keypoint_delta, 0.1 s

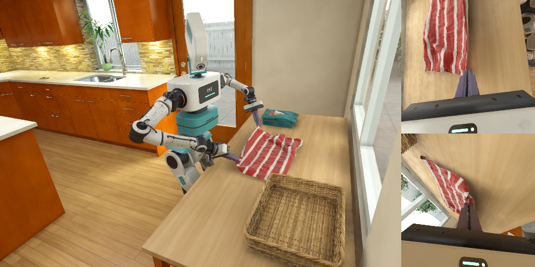R 144 713 1174, 72 59 36, -67 48 56, 3. L 357 714 1601, 18 84 -51, -86 39 34, 2. Base. Camera 1558, -3 42 91, 100 8 0

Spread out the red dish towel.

R487513508500502496494506501 L488514509498498496491502499
